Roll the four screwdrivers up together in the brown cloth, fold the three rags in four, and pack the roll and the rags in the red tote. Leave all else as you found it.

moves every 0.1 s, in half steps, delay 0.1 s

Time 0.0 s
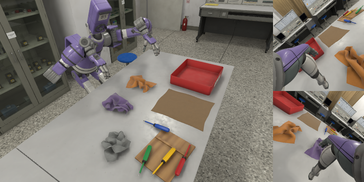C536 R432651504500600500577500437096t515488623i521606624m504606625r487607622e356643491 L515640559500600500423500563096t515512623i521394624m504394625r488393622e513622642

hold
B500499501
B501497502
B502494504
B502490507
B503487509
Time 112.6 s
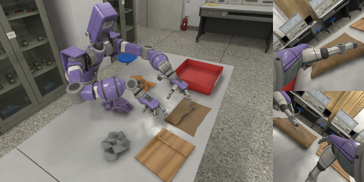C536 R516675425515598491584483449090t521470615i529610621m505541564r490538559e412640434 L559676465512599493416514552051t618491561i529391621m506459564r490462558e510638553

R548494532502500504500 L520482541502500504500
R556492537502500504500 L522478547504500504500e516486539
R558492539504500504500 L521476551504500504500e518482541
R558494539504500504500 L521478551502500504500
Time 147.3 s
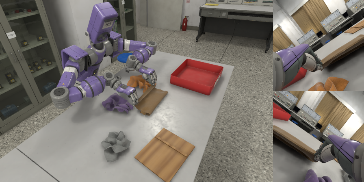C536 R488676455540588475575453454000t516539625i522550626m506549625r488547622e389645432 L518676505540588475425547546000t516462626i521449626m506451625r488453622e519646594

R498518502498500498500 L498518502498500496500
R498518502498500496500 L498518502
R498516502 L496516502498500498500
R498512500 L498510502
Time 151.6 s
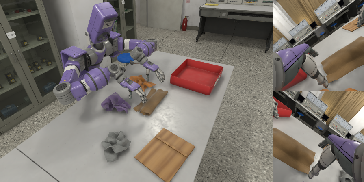C536 R492667454521597489583477449096t516490624i521602625m504604626r487604621e399638431 L521667502520597487417524550096t515510624i521398625m504396625r487396622e520639590

R542514508514498507500 L514514461499502516500e499502478
R546514506516498507500 L516514455499502518500e499502474
R548514506516498507500e544498508 L518514455497500518500e497504472
R546514506516498507500 L516516455497502518500
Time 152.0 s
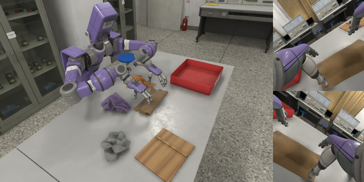C536 R501671456516599500585487448096t516490624i521602625m504604626r487604621e407639432 L524671493507599486415513551096t515510624i521398625m504396625r487396622e520640585

R544514508516500507500 L514514459499502518500
R534520506514500507500 L512518469501502514500
R522524503510500504500 L509522478499500510500
R510526501504500504500 L504526490500500506500
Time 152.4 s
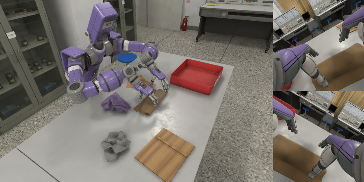C536 R508674457511599510585496448096t516490624i521602625m504604626r487604621e414640434 L526674486496599486415504552096t515510624i521398625m504396625r487396622e519641580

R504526498502500504500 L502526496502500504500
R502526498502500504500 L502526500
R502526498 L502526500502500504500
R500522500502500502500 L502522500
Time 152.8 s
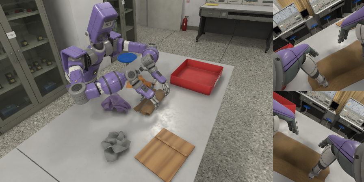C536 R509680457508599511585499448096t516490624i521602625m504604626r487604621e415642435 L526680485494599488415501552096t515510624i521398625m504396625r487396622e518644579

R500520500 L502518500502500502500
R500518500 L500518500
R500516500 L500516500
R500514500 L500516500
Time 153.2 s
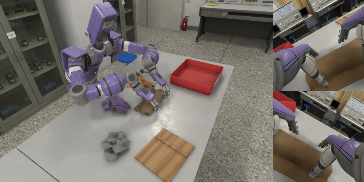C536 R509683457507599512585500448096t516490624i521602625m504604626r487604621e415644435 L526683485493599488415500552096t515510624i521398625m504396625r487396622e518646579

R500512500 L500514500
R500508500
hold
L500500500
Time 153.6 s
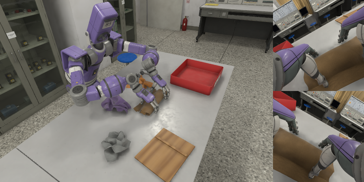C536 R509685457508599512585500448096t516490624i521602625m504604626r487604621e414645435 L526685485493599488415500552096t515510624i521398625m504396625r487396622e518647579

hold
Rt499505501i500499500m500498500r500496500 Lt500495500i500501500m500503500r500503500
Rt499510501i500494500m500492500r500491500 Lt500490501i500506500m500509500r500508500
Rt500513501i500491500m500489500r500487500 Lt500487500i500509499m500512500r500512500
Rt500511500i500493499m500489500r500487500 Lt500488500i500507499m500512500r500512500
Rt500509499i500492499m500488500r500487500 Lt499489500i500509499m500512500r500512500
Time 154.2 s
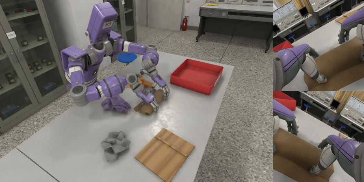C536 R509685457507599512585500448078t515502625i521594626m504595625r487593621e414645435 L526685485493599488415500552076t516498625i521407626m504406625r487406622e518647579

Rt500509500i500490500m500488500r500487500 Lt499488500i500512500m500512500r500512500
Rt500511500i500488500m500488500r500488500 Lt500487500i500512500m500512500r500512500
Rt500511500i500488500m500488500r500488500 Lt500489500i500512500m500512500r500512500
Rt500498500i500489500m500488500r500488500 Lt500501500i500508500m500500499r500512500
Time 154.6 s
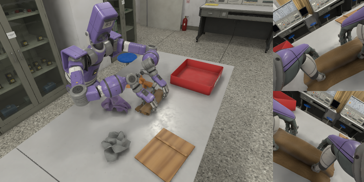C536 R509685457508599512585500448059t515508625i521582626m504582626r487578622e414645435 L526685485493599488415500552059t515491625i521416625m504417626r487423622e518647579

Ri500488500m500500499r500495500 Lt500495500i500502500m500501499r500499500
Rt500500499m500499499 Lt501488499i500504500m500502499
Rt500509500i500499499m500498499 Lt501483499i499507500m500504500
Rt500511500i500499499m500495499r500499500 Lt501484499
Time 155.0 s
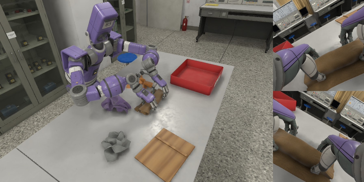C536 R509685457508599512585500448058t515503624i521575626m504578625r487573622e414645435 L526685485493599488415500552059t515491625i521417626m504417625r487422622e518647579

Rt500512500i500498499m500495499r500498500 Lt501484498i500509499m500505499r500501500
Rt500512500i500496499 Li500509499
Rt500513500i500495499 Lt501484498m500505499
Rt500511500i500496500 Li500510499m500506499r500501500
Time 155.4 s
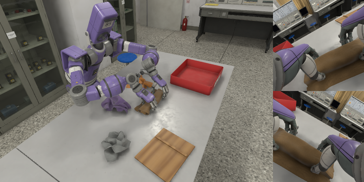C536 R509685457508599512585500448057t515504624i521576625m504577625r487573622e414645435 L526685486493599488415500552057t515490624i521417625m504418625r487423622e518647579

Rt500512500i500496500
Rt500514500i500495500m500495500
Rt500511500i500496499m500496499 Lr500501500
hold
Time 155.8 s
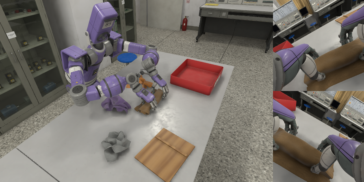C536 R509685457508599512585500448057t516504624i521576625m504577626r487573622e414645435 L526685486493599488415500552057t515490624i521417625m504418625r487423622e518647579

Rt500512500m500496499
Rt500513500i500495500
Rt500514500
Rt500516500i500494500m500495500
Rt500511500i500496499m500496499
Rm500496499
Rt500512500
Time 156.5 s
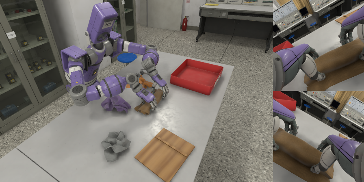C536 R509685457508599512585499448057t516504624i521576625m504577626r487573622e414645435 L526685486493599488415500552057t515490624i521417625m504418625r487424622e518647579

Rt500513500i500495500m500495499
Rt500514500 Lt501484499
Rt500516499i500494499
Rt500513500i500495499
R502498498t500514500 L500496498
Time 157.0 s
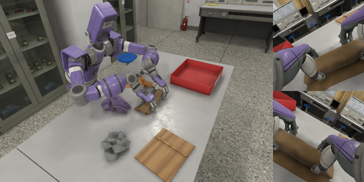C536 R509685457508599512585499448057t516504624i521576625m504577625r487573622e414645435 L526685486493599488415500552057t515490624i521417625m504418625r487424622e518647579

R502494498t500515500i500494499 L502492498
R502492498t500517499m500495499 L502490498t501484498r500501500
R502490500t500517499i499494499m500494499 L502490500t501484498i499509500m500506500
R502490500t500517499i499494499r500497499e502488498 L502490498i499509500r500502500
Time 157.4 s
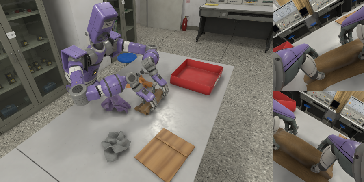C536 R509683457507599512585500448053t516507624i521574625m504577625r487573622e415644435 L526683485493599488415500552050t515486624i521420625m504420625r487424622e518646579

R502490498t500517499i500493499m500492499r500495499 L502488498t501486498i500510499m500506499r500502500e502486500
R502490498t500515499i500493500m500493499r500494500 L502488498t501486498i500510499m500506499r500503500
R502488498t500514498i500493499m500493499r500494500 L502486500m500506499
R502490500t501511498i500493499m500493499r500494500 L502488500t501486498i500510499r500502500
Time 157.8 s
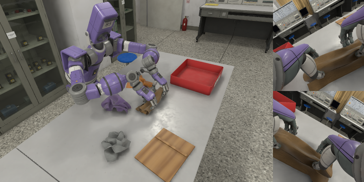C536 R509681457507599512585500448035t515520624i521568624m504570625r487569622e415642435 L527681485493599488415500552046t515483624i521421625m504423625r488427622e518644579

R502490500t501508498i500493499m500493499r500493500 L502488500t500492499i500507499m500506500r500504500
Rm500495500 Lt500494499i500506499m500506500r500505500
Rt500504500i500495500m500496500r500495500 Lt500495499i500505499r500505500
Rt499495503i500508502m500506502r500507500 Lt500495499i500504499m500505499r500505500
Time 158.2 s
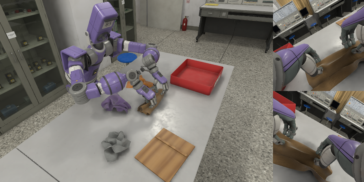C536 R510679457507599512585500448013t516532622i521559623m504561624r487561622e415641435 L527679485493599488415500552018t516467622i521435624m504432624r488432622e518643579

Li500504500r500504500
Rt499495502 Lt500497500m500503500r500504500
L500500500t499510503i500495502m500498501r500497500
Lm500497502
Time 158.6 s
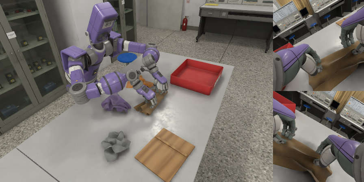C536 R510679457508599512585500448026t515527624i521567625m504567625r487568622e415641435 L527679485493599488415500552010t516463621i521439624m504436624r488437622e518643579

hold
hold
hold
hold
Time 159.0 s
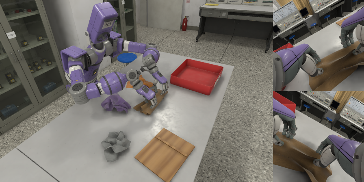C536 R510679457508599512585500448026t515526625i521567625m504567625r487568622e415641435 L527679485493599488415500552025t515473624i521433625m504433626r488433622e518643579

hold
hold
R498500500t500499500i500501500m500501500r500501500 L498500500t500502500i500498500m500498500r500498500
R498498502t500493500i500507500m500507500r500506500 L498500502t500508500i500493500m500493500r500493500
R496498502t500488500i500512500m500512500r500511500 L496498502t500513500i500488500m500488499r500489500
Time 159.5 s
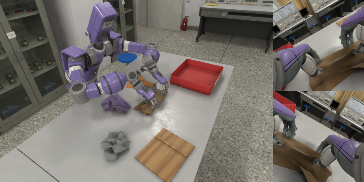C536 R510679457507599512585500448027t515526625i521568625m504568625r487569622e415641435 L527679485493599488415500552027t515474624i521432625m504432626r488431622e518643579

R496498504t500484500i500516500m500516500r501512500 L496498502t500516500i500484500m500484500r500488500
R496496502t500482500i500517500m500517500r501515500 L496496502t500518500i500483500m500483500r500485500
R496494502t500482500i500517500m500517500r500517500 L496494504t500518500i500482500m500482500r500483500
R496492502t500482500i500517500m500517500r500519500 L496492504t501517500i500483500m500483500r500480499
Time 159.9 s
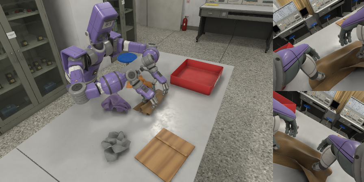C536 R509679457507599512585500448060t515510625i521585625m504585626r488582622e415641435 L526679485493599488415500552060t515491624i521415625m504415626r487418622e518643579

R494490502500500502500t500484498i500515499m500516500r500515499 L496490504t501516499i500488500m500484500r500484499
R492484500496500504500r500510499 L498484508504500496500i500493499
R490476496492500506500i500504499r500507500 L501478512508500494500i500496499r500494500
R488470493490500505500r500504500 L501470514512500493500
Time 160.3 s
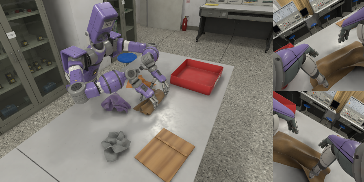C536 R508677457506599511585500448096t515490623i521605625m504605626r488603622e414640435 L525677487494599489415500552096t515511623i521397625m504395626r487396621e519642579

R486468491488500507500 L503468514512500493500
R488470491488500507500 L501470514512500493500
R490476494490500507500 L501476512510500495500
R494486496 L502486508
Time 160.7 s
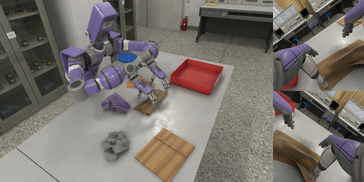C536 R505670455501600502585500448096t515488623i521606624m504606626r488607622e416635435 L526670490499600498415500552096t515512623i521396625m504394626r487393622e519636577

hold
L500500500
hold
R498500498 L498500498
R495500490 L496502492500500498500
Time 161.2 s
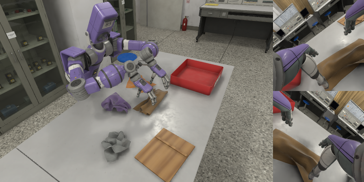C536 R504669455500600500585500448096t515488623i521606624m504606626r488607622e416635435 L526669491500600500415500552096t515512623i521396625m504394626r487393622e519636577

R487498479 L491502480498500496500
R476496461498500498500 L482504463496500492500
R467496446498500496500e445496485 L474506451493500490500e490498457
R457494432498500496500 L467506436491500488500e485498445
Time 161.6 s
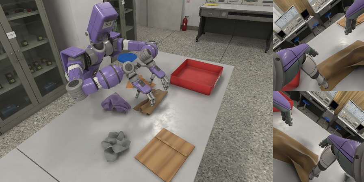C536 R501668450500600499585499448096t515488623i521606624m504606626r488607622e412635434 L525669487503600499415503552096t515512623i521396625m504394626r487393622e518636573

R452492423498500496500 L466506428491500486500e479500435
R450492417496500496500 L462508424491500484500e475504433
R450494419498500496500 L464508426491500484500e471506432
R450492419498500496500 L462508424489500483500e467506432
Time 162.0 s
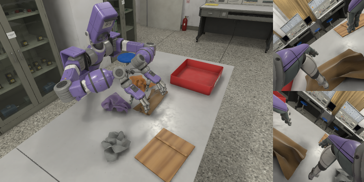C536 R492667435503600498585496448096t515488623i521606624m504606626r488607622e397634431 L518671473513599493416515552096t515512623i521396625m504394626r487393622e514636561

R450492421498500496500 L464510426489500485500e463506432
R456494428496500496500 L467514432491500486500
R463494440 L473520445493500488500
R478498465498500498500 L484534465
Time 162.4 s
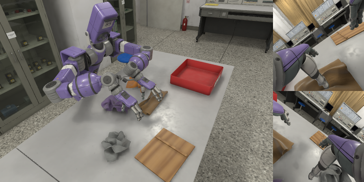C536 R482665419507600496585492448096t515488623i521606624m504606626r488607622e384634431 L511672457524596486418527550096t515512623i521396625m504394626r487393622e507637547

R493498488 L495546484
L500542496
L500530500
L496520504
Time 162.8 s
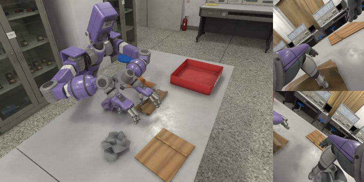C536 R479665414508600496585491448096t515488623i521606624m504606626r488607622e381634431 L509680452526595484419531549096t515512623i521396625m504394626r487393622e503642543

L490514505e502502502
L484506509
L481502513
L479502513
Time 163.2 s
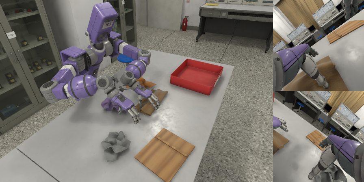C536 R479665415508600495585491448096t515488623i521606624m504606626r488607622e381634431 L507683454526595484419531549096t515512623i521396625m504394626r487393622e504643544

L479502513
L481502511t500501500
L483502511
L490502507
